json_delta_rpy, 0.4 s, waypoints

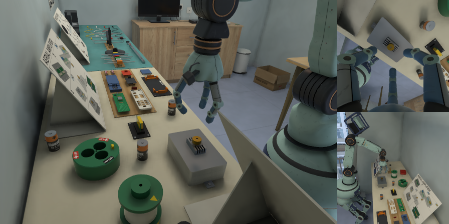R 340 134 1006, 0 0 -100, 58 -81 0, 60, tips 0 -46 147, 30 17 147, -30 17 147. Base. Camera 401 634 1287, 2 -86 -51, -100 -6 6

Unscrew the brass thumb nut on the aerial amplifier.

{"arm": {"position": {"x": -8.6, "y": -5.3, "z": -25.7}, "rotation": {"roll": 0.0, "pitch": 0.0, "yaw": -46.9}, "grip": 0.25, "thumb": {"thumb_x": 0.0, "thumb_y": 20.9, "thumb_z": 0.0}, "index": {"index_x": -8.1, "index_y": -4.7, "index_z": 0.0}, "middle": {"middle_x": 8.1, "middle_y": -4.7, "middle_z": 0.0}}, "base": {"forward": -0.2, "left": -0.1, "turn_left": 0.0}}
